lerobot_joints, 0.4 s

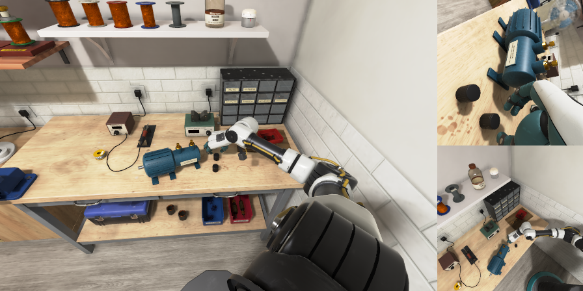R joints 1 58 96 70 -50 -54, 478 -493 874, 31 -28 -91, 68 74 0, 34, tips 15 22 124, 24 72 125, 6 71 125, -10 41 66, -21 39 59. Torso joints 358. Base. Head -46 42. Camera 64 -66 1465, 50 -53 -68, -72 -70 2
{"j1.pos": 0.7, "j2.pos": 58.5, "j3.pos": 96.5, "j4.pos": 69.8, "j5.pos": -49.8, "j6.pos": -54.3, "grip.pos": 36, "thumb_x.pos": 15.1, "thumb_y.pos": 22.4, "thumb_z.pos": 124.0, "index_x.pos": 23.7, "index_y.pos": 71.8, "index_z.pos": 125.0, "middle_x.pos": 6.4, "middle_y.pos": 71.3, "middle_z.pos": 124.7, "ring_x.pos": -10.0, "ring_y.pos": 40.5, "ring_z.pos": 65.6, "little_x.pos": -21.5, "little_y.pos": 38.7, "little_z.pos": 59.5, "t1.pos": 358.0, "forward.pos": 0.0, "left.pos": 0.0, "turn_left.pos": 0.0, "pan.pos": -45.8, "tilt.pos": 41.7}

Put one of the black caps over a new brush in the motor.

{"j1.pos": 1.1, "j2.pos": 57.4, "j3.pos": 95.8, "j4.pos": 69.2, "j5.pos": -50.1, "j6.pos": -55.0, "grip.pos": 37, "thumb_x.pos": 15.0, "thumb_y.pos": 22.4, "thumb_z.pos": 123.9, "index_x.pos": 23.7, "index_y.pos": 72.3, "index_z.pos": 124.9, "middle_x.pos": 6.0, "middle_y.pos": 72.5, "middle_z.pos": 125.1, "ring_x.pos": -10.0, "ring_y.pos": 40.5, "ring_z.pos": 65.8, "little_x.pos": -21.2, "little_y.pos": 38.8, "little_z.pos": 59.5, "t1.pos": 358.0, "forward.pos": 0.0, "left.pos": 0.0, "turn_left.pos": 0.0, "pan.pos": -45.7, "tilt.pos": 41.7}
